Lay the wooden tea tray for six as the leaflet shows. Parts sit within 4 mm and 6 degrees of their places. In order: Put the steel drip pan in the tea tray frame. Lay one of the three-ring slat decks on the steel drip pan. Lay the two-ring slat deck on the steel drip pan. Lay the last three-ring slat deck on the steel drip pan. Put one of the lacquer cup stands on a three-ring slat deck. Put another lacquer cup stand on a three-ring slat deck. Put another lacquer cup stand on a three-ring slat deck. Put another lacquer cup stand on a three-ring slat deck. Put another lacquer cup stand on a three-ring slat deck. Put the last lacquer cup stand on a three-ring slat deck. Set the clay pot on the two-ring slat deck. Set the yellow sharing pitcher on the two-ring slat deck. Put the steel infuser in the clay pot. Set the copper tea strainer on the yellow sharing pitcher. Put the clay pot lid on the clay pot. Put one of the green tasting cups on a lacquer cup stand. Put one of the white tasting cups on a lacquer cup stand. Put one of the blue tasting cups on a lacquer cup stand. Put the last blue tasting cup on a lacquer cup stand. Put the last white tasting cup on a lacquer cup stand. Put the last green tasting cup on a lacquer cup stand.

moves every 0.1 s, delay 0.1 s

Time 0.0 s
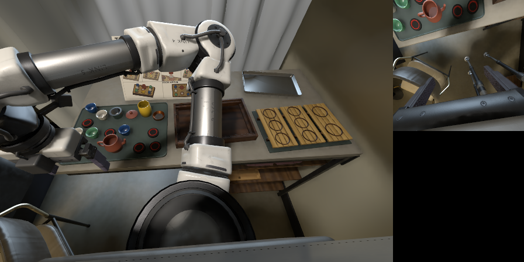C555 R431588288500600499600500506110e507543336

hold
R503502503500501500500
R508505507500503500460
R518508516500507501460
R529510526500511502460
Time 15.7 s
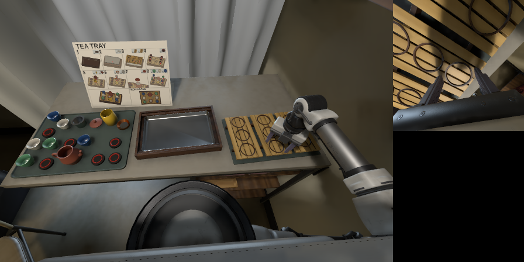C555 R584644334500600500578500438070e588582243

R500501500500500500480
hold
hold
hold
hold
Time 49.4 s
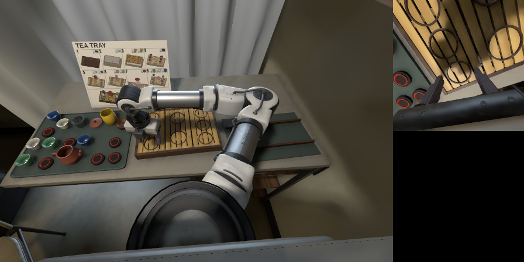C555 R453636336500600500600500494069e543578330

R497493504500482500480
R497496504500482500500
R497498504500482500500
R497499504500483500500
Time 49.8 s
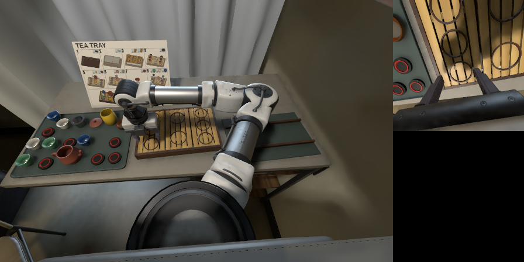C555 R452634338500600500599500516063e542577331

R497501503500485500500
R498503502500489500500
R499505501500493500500
hold
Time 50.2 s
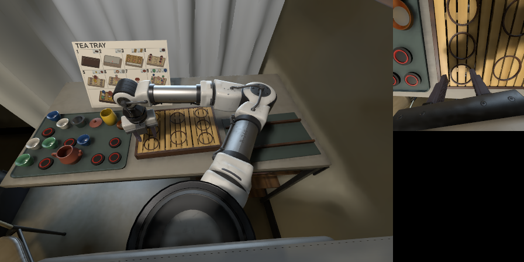C555 R451634339500600500594500535049e541576331

R500502500500499500500
hold
R500500500
B500501500
B500504500
B501511500
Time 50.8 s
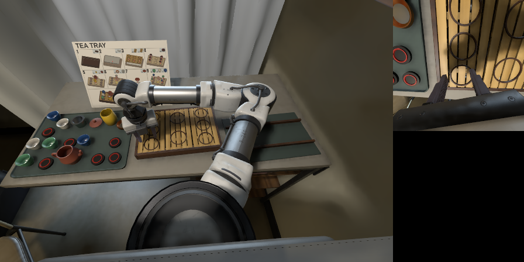C555 R451635339500600500593500537049e541577331

B503519500
B504527500
B505533499
B505538499
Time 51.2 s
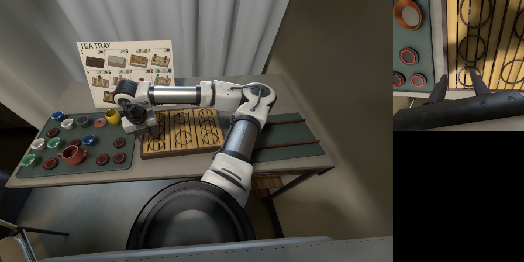C555 R451635339500600500593500536049e541577331

B505541499
B505541500
B505539500
B505536500
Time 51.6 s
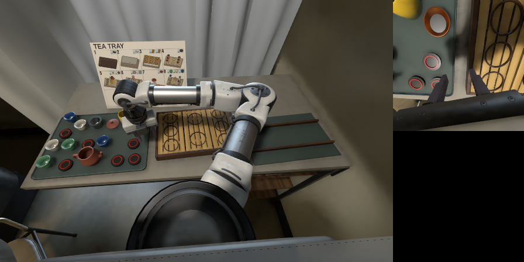C555 R451635339500600500593500536049e541577331

B504532499
B503526499
B502519500
B502511500
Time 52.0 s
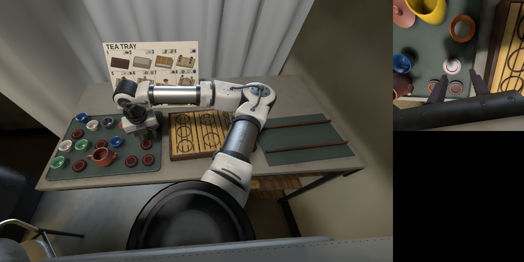C555 R451635339500600500593500536049e541577331

hold
hold
hold
hold
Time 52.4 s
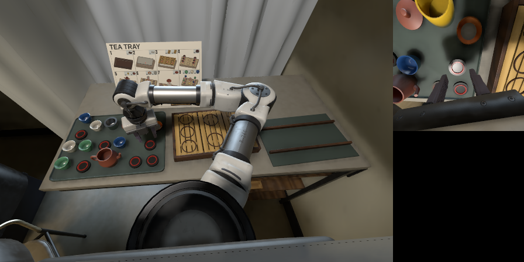C555 R451635339500600500593500536049e541577331

hold
hold
hold
R499506499
R497513498
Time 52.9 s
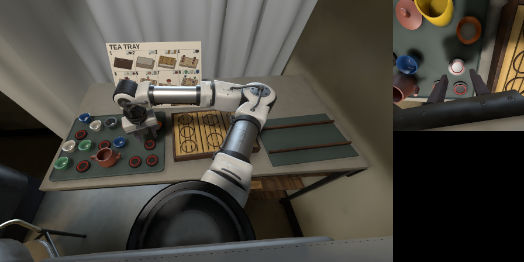C555 R451635339500600500593500536049e541577331

R497522498
R498527500
R500524500
R500515500
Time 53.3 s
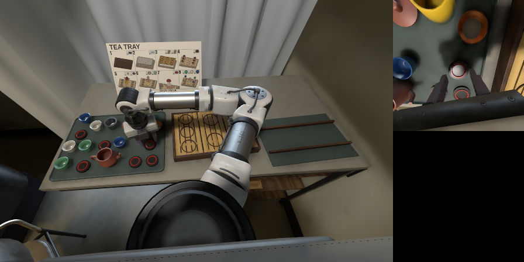C555 R450644338500600500593500537049e540582331

R500507500
hold
hold
R500500500500500500483
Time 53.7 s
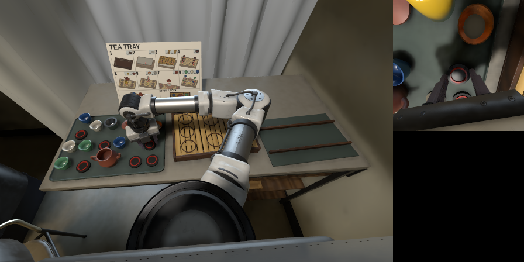C555 R450647338500600500593500537049e540582331

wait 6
R500500500500500500495
hold
hold
R501493501
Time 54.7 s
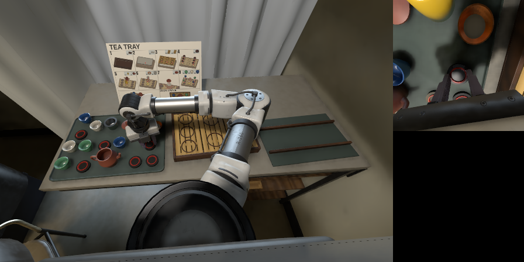C555 R450647338500600500593500537036e540582331

R504485502
R514475505500501500500
R526470510500503500500
R539472515500505500500e533489480
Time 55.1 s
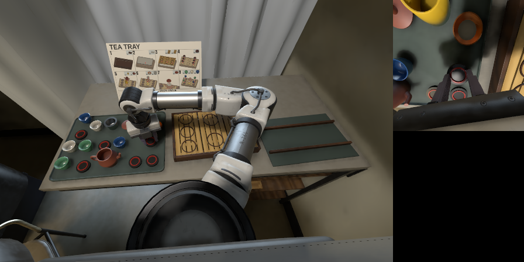C555 R453640340500600500593500536036e542579330

R547478518500506500500
R551485519500507500500
R552490520500507499500
R552494521500507499500
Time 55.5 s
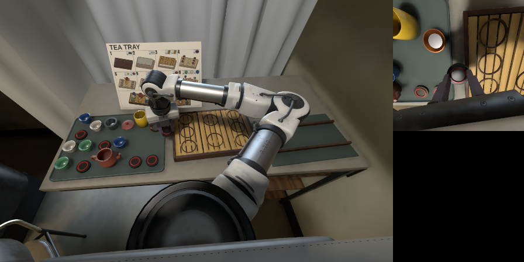C555 R475631348499600500597500526036e561575317

R552496521500507499500
R553497521500507500500
R553498521500507500500
R553500521500507500500e519503474
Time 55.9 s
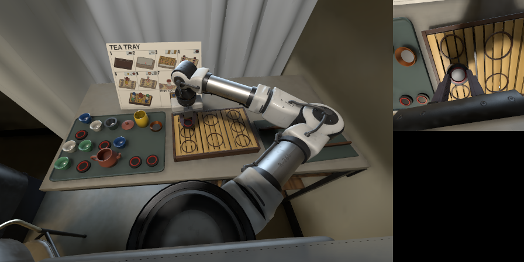C555 R497630357499600500599501516036e571574305

R552502521500507499500e516503477
R552503521500507499500e513502480
R552503521500507500500e510501483
R553504521500507500500e510502483
